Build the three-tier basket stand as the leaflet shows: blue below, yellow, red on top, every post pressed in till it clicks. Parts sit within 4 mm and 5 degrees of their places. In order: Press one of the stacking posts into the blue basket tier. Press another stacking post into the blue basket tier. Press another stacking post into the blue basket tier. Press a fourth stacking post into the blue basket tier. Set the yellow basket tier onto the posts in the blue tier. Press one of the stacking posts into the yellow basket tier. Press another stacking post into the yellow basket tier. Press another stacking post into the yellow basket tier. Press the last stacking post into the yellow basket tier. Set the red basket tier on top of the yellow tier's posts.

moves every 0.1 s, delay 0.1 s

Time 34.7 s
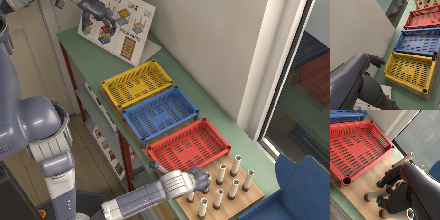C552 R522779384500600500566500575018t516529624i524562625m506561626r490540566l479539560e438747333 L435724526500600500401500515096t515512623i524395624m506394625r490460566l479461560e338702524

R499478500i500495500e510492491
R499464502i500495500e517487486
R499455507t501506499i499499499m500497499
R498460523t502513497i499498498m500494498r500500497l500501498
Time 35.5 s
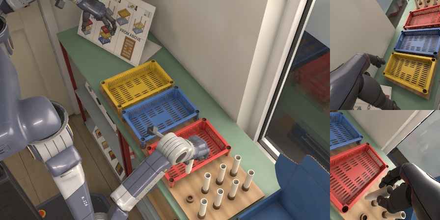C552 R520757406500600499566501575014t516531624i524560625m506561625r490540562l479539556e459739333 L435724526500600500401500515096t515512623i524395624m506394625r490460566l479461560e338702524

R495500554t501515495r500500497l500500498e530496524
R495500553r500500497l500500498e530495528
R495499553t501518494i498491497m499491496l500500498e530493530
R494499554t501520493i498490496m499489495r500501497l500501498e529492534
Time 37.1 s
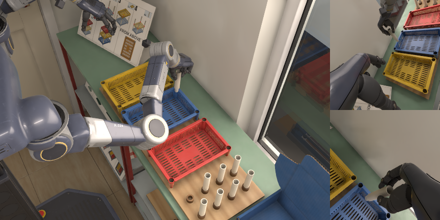C552 R513757502499600499567501574013t515531624i524559625m506560625r490543556l478542551e486716404 L435725526500600500401500515096t515512623i524395624m506394625r490460566l479461560e338702524

R498508525
R500508511
R501506501
R501504497t502517494i498492497m500490496
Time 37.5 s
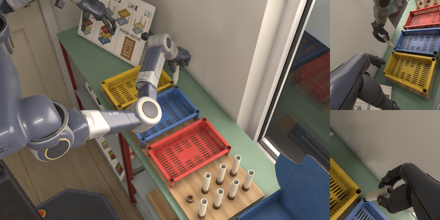C552 R512761509500600500568500574013t515531624i524559625m506560625r490543556l478542551e482714411 L435724526500600500401500515096t515512623i524395624m506394625r490460566l479461560e338702524

R501503497t501514496i498493498m500492497
R500502498
Ri498493498
hold
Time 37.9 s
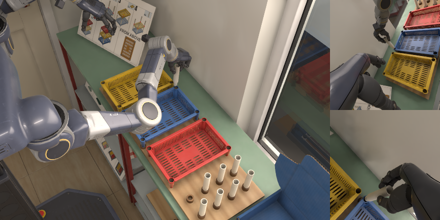C552 R512762509500600500568500574014t515531624i524559625m506560625r490543556l478542551e482715411 L435724526500600500401500515096t515512623i524395624m506394625r490460566l479461560e338702524

hold
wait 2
R500499498
R500499497
hold
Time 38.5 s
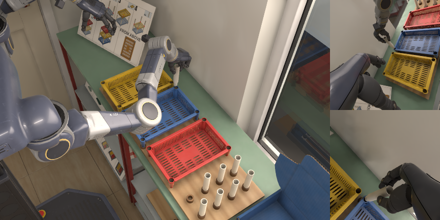C552 R512762509500600500568500574014t515531624i524559625m506560625r490543556l478542551e482715411 L435725526500600500401500515096t515512623i524395624m506394625r490460566l479461560e338702524

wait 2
R500500498
R500503499
R501505499
R500504499
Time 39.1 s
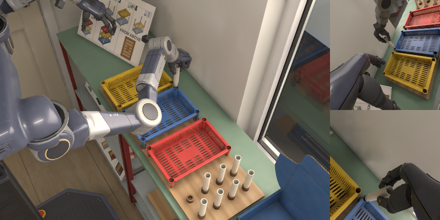C552 R513763509500600500568500574014t515531624i524559625m506560625r490543556l478542551e482716411 L435724526500600500401500515096t515512623i524395624m506394625r490460566l479461560e338702524

R500504498
R501504498
R502504498
R502504499
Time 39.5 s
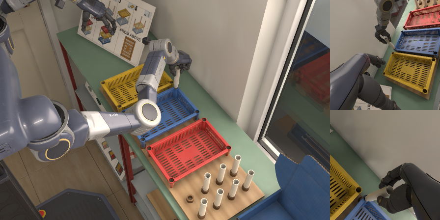C552 R513765509500600500568500574014t515531624i524559625m506560625r490543556l478542551e482716411 L435724526500600500401500515096t515512623i524395624m506394625r490460566l479461560e338702524

R501504499
R499504499
R498505498
R498505498
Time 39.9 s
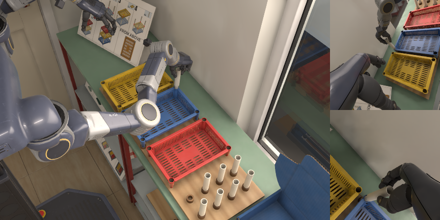C552 R514767509500600500568500574014t515531624i524559625m506560625r490543556l478542551e481717411 L435724526500600500401500515096t515512623i524395624m506394625r490460566l479461560e338702524

R498504499
R498505499
R498505498
R499505498
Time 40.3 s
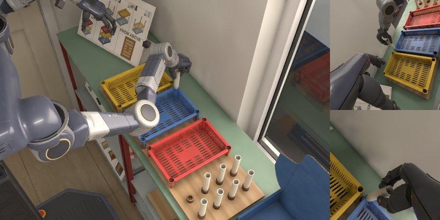C552 R513770509500600500568500574014t515531624i524559625m506560625r490543556l478542551e480718411 L435724526500600500401500515096t515512623i524395624m506394625r490460566l479461560e338702524

R500504498
R500505498
R500506498t501516495m500491496
R500508498t501518494i499492497m500490495
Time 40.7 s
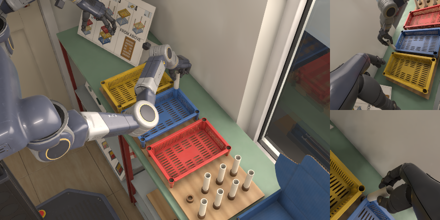C552 R513771509500600501567499574014t515531624i524559625m506560625r490543556l478542551e480718411 L435724526500600500401500515096t515512623i524395624m506394625r490460566l479461560e338702524

R500510497t501520493i498491496
R500512497t501521492m499489495
R501500499500500500500
R500499498t501522493m499490496
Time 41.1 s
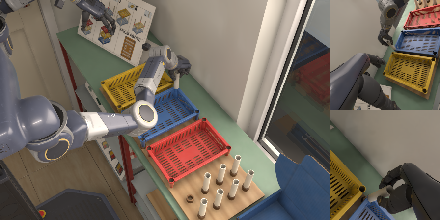C552 R513772509500600501567499574014t515530624i523559624m506559624r490543556l478542551e480718412 L435724526500600500401500515096t515512623i524395624m506394625r490460566l479461560e338702524

R501500498500500500500
hold
hold
hold
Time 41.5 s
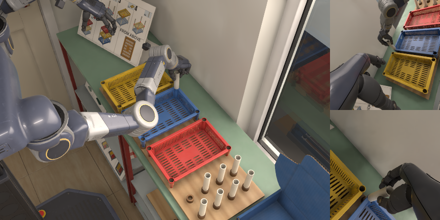C552 R513772509500600501567499574014t515530624i523559624m506559624r490543556l478542551e480719411 L435725526500600500401500515096t515512623i524395624m506394625r490460566l479461560e338702524

R500499497499500500500t501517495i499494498m500493497
Rt500506499i500498500m500497499
R500498498t500499500i500501500m500501500
R500497498t500498500i500502500m500502500
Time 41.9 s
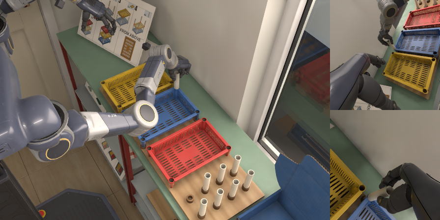C552 R513772509500600499567500574015t515529624i523559625m506560624r490543556l478542551e480718411 L435725526500600500401500515096t515512623i524395624m506394625r490460566l479461560e338702524

R500495498t500497500i500503500m500503500
R500490498t500496500i500504500m500504500
R500478497t500491499i500510500m500511500r500498504l500498504
R500468494t500493500i500510501r500499504l500499503
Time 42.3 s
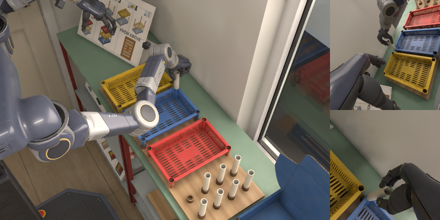C552 R513769509500600499567500574023t515526624i523563625m506564625r490543556l478542551e481717411 L435724526500600500401500515096t515512623i524395624m506394625r490460566l479461560e338702524

R503470478t500496500m500507501r500498507l501498506
R508479459r500500504l501499502e517507465
R511490448i500501500m500501501r500500504l501498503e515513455
R511497444r500500502l501499503
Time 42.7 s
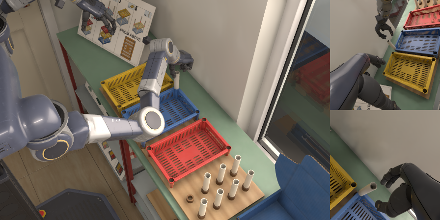C552 R515757497501600500567499574037t515520624i523572626m506573625r490541562l479540556e487720397 L435725526500600500401500515096t515512623i524395624m506394625r490460566l479461560e338702524

R510500444r500500502
R510501445r500500502l500500502
R510501445r500499501e497514455
R510501444r500499501e494512455
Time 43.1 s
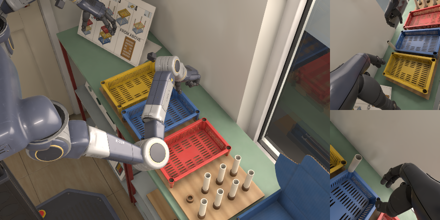C552 R520757473501600500567499574038t515520624i523573626m506573626r490541565l479539559e487728376 L435724526500600500401500515096t515512623i524395624m506394625r490460566l479461560e338702524

R510500444500499501500e490512458
R510501444e487512460
R511501445
R511500445
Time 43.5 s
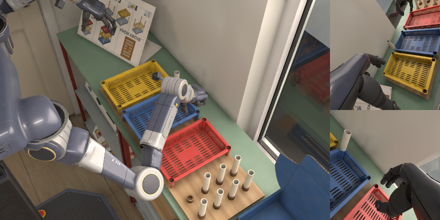C552 R525757449500600501567499574038t515520624i523573626m506573626r490540566l479539559e481734358 L435725526500600500401500515096t515512623i524395624m506394625r490460566l479461560e338702524

R511500445
R510501446e482505469
R510501446
R511501445
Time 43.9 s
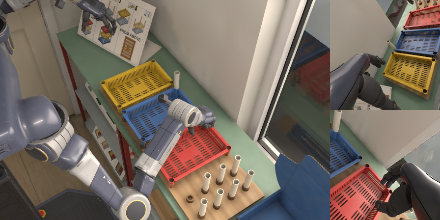C552 R530758426500600501567499575038t515520624i523573626m506573626r490540566l479539559e472737344 L435724526500600500401500515096t515512623i524395624m506394625r490460566l479461560e338702524

R511501445
R510502446
R510507450499499500500e483500482
R509514456e484501486
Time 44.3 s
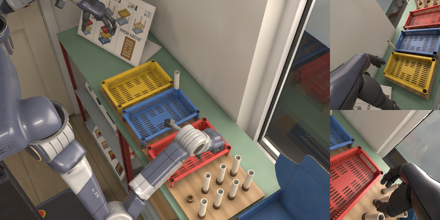C552 R535759402500600500567500575038t515520624i523573626m506573626r490540566l479539559e463738335 L435724526500600500401500515096t515512623i524395624m506394625r490460566l479461560e338702524

R505519472e487504494
R501521488
R500513497
hold
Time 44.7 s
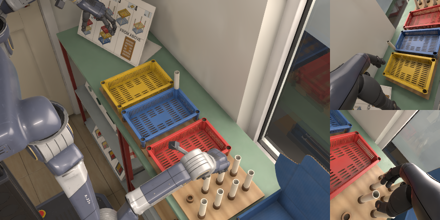C552 R537767392500600500566500575038t515520624i523573626m506573626r490540566l479539559e458741334 L435724526500600500401500515096t515512623i524395624m506394625r490460566l479461560e338702524

R499500500
hold
hold
R499499500
R499499501
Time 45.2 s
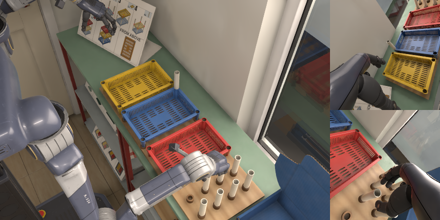C552 R537767392500600500566500575038t515520624i523573626m506573626r490540566l479539559e458741334 L435724526500600500401500515096t515512623i524395624m506394625r490460566l479461560e338702524

R499499502
hold
hold
hold
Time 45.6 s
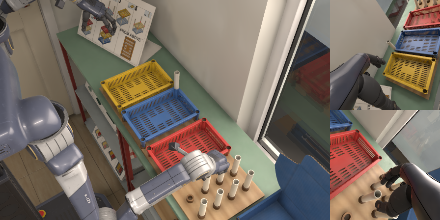C552 R537767393500600500566500575038t515520624i523573626m506573626r490540566l479539559e458741335 L435724526500600500401500515096t515512623i524395624m506394625r490460566l479461560e338702524

R498505499t500505500i500494500m500494500
R498512499
R498519500t500505500i500494500m500494500
R498523500t500504500i500494500m500494500
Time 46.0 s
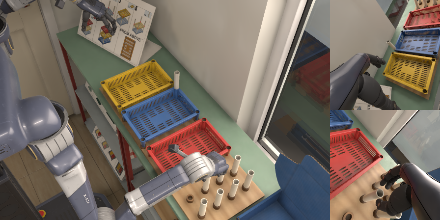C552 R536772393500600500566500575027t515525624i523567626m506567626r490540566l479539559e456742336 L435724526500600500401500515096t515512623i524395624m506394625r490460566l479461560e338702524

R498521499t500504500i500494500m500494500
R498514499t500504500i500494500m500494500
R498507499t500504500i500494500m500494500
R499502499t500505500i500494500m500494500
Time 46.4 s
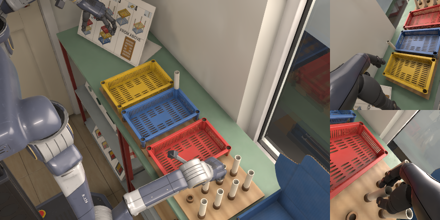C552 R536779393500600500566500575017t515528625i524561626m506561626r490540566l479539559e453745338 L435724526500600500401500515096t515512623i524395624m506394625r490460566l479461560e338702524

Rt500504499i500497499m500498499
R499499500t501513496i499495497m500495497r500500498l500501499
R499491500t502522493i498491496m500492495r500500497l501500497
R500480500500499500500t502523492i498489496m500490495l501501497e509492493
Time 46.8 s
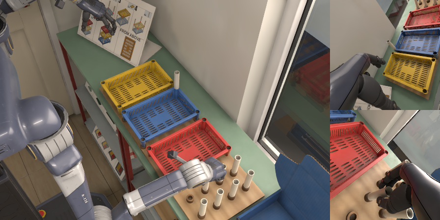C552 R536777393500600500566500575014t515530624i524559625m506560625r490540564l479539558e454745337 L435724526500600500401500515096t515512623i524395624m506394625r490460566l479461560e338702524

R500465501t502523492i498488496m499488495r500500497e515487490
R499456505501498500500r500500497l501501498e520484491
R498459519501497500500l500500498
R498469534500497500500r500500497l500500498
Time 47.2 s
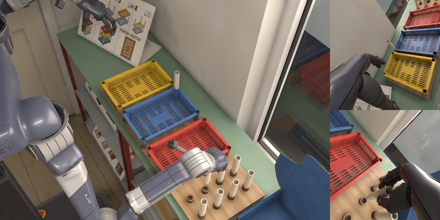C552 R536761397500600500564500577013t516531624i524559625m505559626r490540561l479540555e462738334 L435724526500600500401500515096t515512623i524395624m506394625r490460566l479461560e338702524

R498483546500498500500
R498494550500498500500r500501497l500501498
R497499551500498500500e525492522
R497499551500498500500e525490524
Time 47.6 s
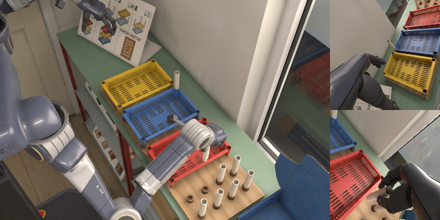C552 R535757418500600499561501579013t516531624i524559625m505559626r490541558l479540553e473734342 L435725526500600500401500515096t515512623i524395624m506394625r490460566l479461560e338702524

R497499551r499501498l500501499e524491527
R497499551501498500500e522491530
R497499552501498500500e520490533
R498499552500498499500r500502499l500501499e519488535
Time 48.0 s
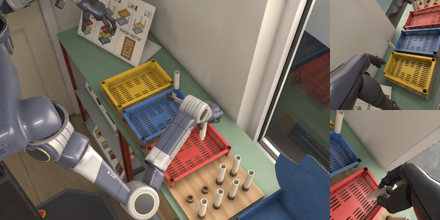C552 R534757441499600500559501581013t516531624i524559625m505559626r490542556l478541552e484730355 L435724526500600500401500515096t515512623i524395624m506394625r490460566l479461560e338702524

R497500551500498499500e517488537
R497500551501498499500e514487538
R498500550501498499500
R498501547
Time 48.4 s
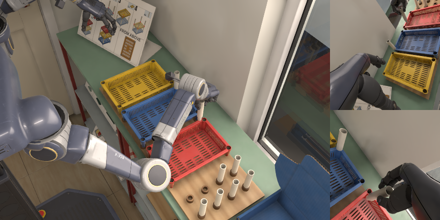C552 R534757464500600499556501583013t516531624i524559625m505559626r490543556l478542551e490724372 L435724526500600500401500515096t515512623i524395624m506394625r490460566l479461560e338702524

R498505535501499500500
R498509521
R499508508
R500505500
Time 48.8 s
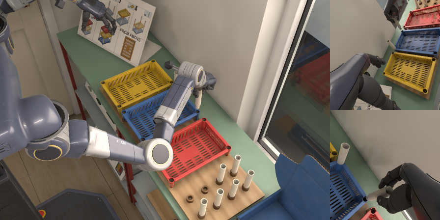C552 R533760475500600500555501583013t516531624i524559625m505559626r490543556l478542551e490722381 L435725526500600500401500515096t515512623i524395624m506394625r490460566l479461560e338702524

R500503498
R500503498
hold
hold
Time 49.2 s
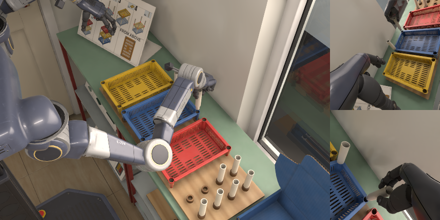C552 R533762475500600500555500583013t516531624i524559625m505559626r490543556l478542551e490723381 L435724526500600500401500515096t515512623i524395624m506394625r490460566l479461560e338702524

hold
hold
R499500498
R499500497
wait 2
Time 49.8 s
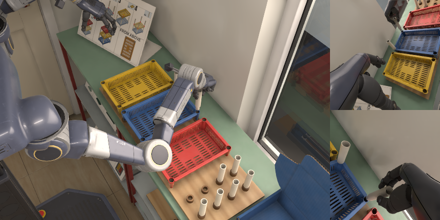C552 R533762475500600500555500583013t516531624i524559625m505559626r490543556l478542551e490723381 L435724526500600500401500515096t515512623i524395624m506394625r490460566l479461560e338702524

hold
R499500499
R499502498
R499504498
R499505498
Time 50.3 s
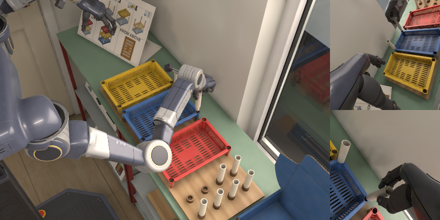C552 R533763475500600500555500583013t516531624i524559625m505559626r490543556l478542551e490724381 L435724526500600500401500515096t515512623i524395624m506394625r490460566l479461560e338702524

R499505499t501522492
R500505499
R501504500
R502504499
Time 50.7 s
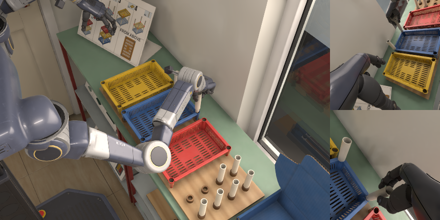C552 R533765475500600500555500583013t515531624i524559625m505559626r490543556l478542551e489724381 L435724526500600500401500515096t515512623i524395624m506394625r490460566l479461560e338702524

R501504499
R499505499
R499505499
R499505499
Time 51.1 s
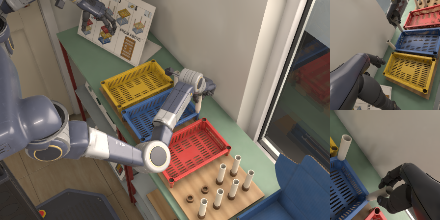C552 R534768475500600500555500583013t515531624i524559625m505559626r490543556l478542551e488725381 L435724526500600500401500515096t515512623i524395624m506394625r490460566l479461560e338702524

R499505500
R499505500
R500505499
R500505499
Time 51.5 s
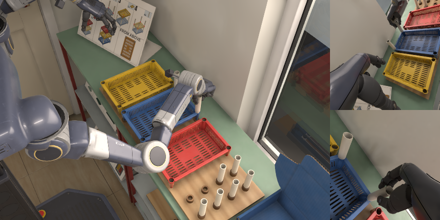C552 R533770475500600500555500583013t515531624i524559625m505559626r490543556l478542551e488726382 L435724526500600500401500515096t515512623i524395624m506394625r490460566l479461560e338702524

R500505499
R499505499
R499506498
R500508498
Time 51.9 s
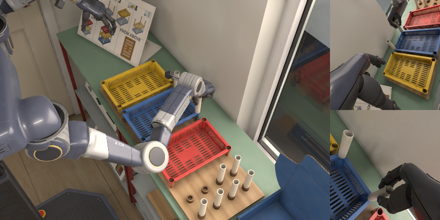C552 R533771475500600501555499583013t515531624i524559625m505559626r490543556l478542551e487726382 L435724526500600500401500515096t515512623i524395624m506394625r490460566l479461560e338702524

R500510498
R500512498i497487495m501488494e500500500
R499514497
R500500499500500500500t502522493i498489496m500489495
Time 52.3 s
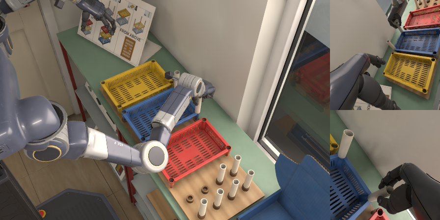C552 R534772476501600501555499583013t515530624i524558625m507559625r490543556l478542551e488726382 L435724526500600500401500515096t515512623i524395624m506394625r490460566l479461560e338702524

R500500498
R500501499500500500500
hold
hold
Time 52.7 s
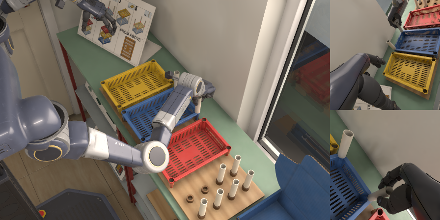C552 R533772476500600501555499583013t515530624i524557625m506559625r490543556l478542551e488726382 L435725526500600500401500515096t515512623i524395624m506394625r490460566l479461560e338702524

hold
R500500498499500500500t501515496i498493498m500493497
Rt500504499i500498499m500498499
R500499498t500499500i500501500m500501500
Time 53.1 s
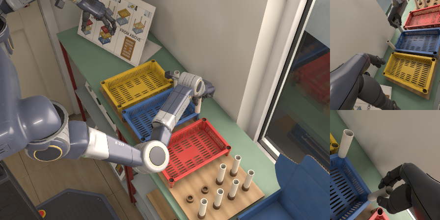C552 R534772476500600500555500583014t515529624i524558626m506559625r490543556l478542551e488726382 L435724526500600500401500515096t515512623i524395624m506394625r490460566l479461560e338702524

Rt500498500i500502500m500502500
R499497498t500497500i500503500m500503500
R499493498t500495500i500507500m500507500r500499501l500499501
R500482498t500490500i500514500m500513500r500498504l501498503
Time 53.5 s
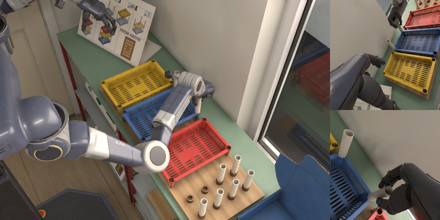C552 R533770475500600499555500583022t515526624i525562625m506563626r490543556l478542551e488726381 L435724526500600500401500515096t515512623i524395624m506394625r490460566l479461560e338702524

R500472496501501500500t500494500i499511500m500511500l501498506
R503470483500502500500m500506500r500498506l500499503
R507473468500502500500r500500504
R510484456500502501500r500500504l501498503
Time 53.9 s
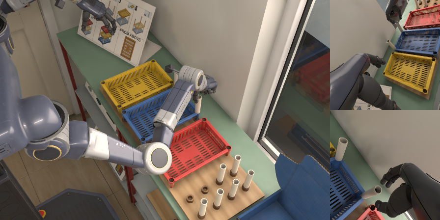C552 R535759468501600500557500582038t515520624i524573625m506573626r490540562l478540555e490724376 L435725526500600500401500515096t515512623i524395624m506394625r490460566l479461560e338702524

R510495450500502501500r500501503
R511500448500502500500r500499503
R511501448500502500500r500500502
R511501448500502501500r500499501l500501501e490506469
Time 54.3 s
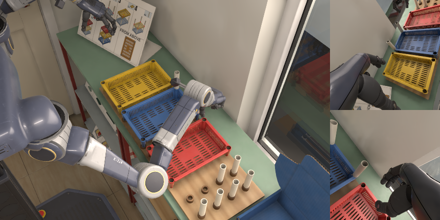C552 R540758446501600500560499580038t515520624i524573625m506573626r490540565l479538558e486729361 L435724526500600500401500515096t515512623i524395624m506394625r490460566l479461560e338702524

R511500448499502501500e490504470
R511501448499502500500e488504473
R512501449500502500500l500500501e487504475
R512501448500502500500e487503477
